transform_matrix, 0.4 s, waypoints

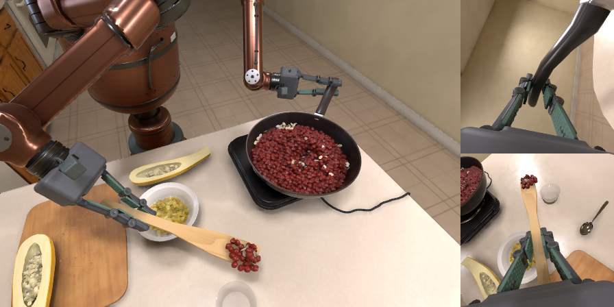R 496 -562 1089, 63 10 -77, 16 -99 0, 18. L 790 86 1071, 98 20 1, 1 2 -100, 25. Camera 760 -699 1548, -27 60 -75, 92 40 -1
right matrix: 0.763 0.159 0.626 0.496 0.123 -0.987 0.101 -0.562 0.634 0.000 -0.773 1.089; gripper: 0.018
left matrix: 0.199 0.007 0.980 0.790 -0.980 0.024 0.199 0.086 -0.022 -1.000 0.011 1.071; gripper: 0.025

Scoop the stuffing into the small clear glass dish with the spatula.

right matrix: 0.785 0.034 0.618 0.486 0.027 -0.999 0.021 -0.596 0.618 0.001 -0.786 1.054; gripper: 0.000
left matrix: 0.192 -0.004 0.981 0.790 -0.981 0.020 0.192 0.086 -0.020 -1.000 0.000 1.070; gripper: 0.000
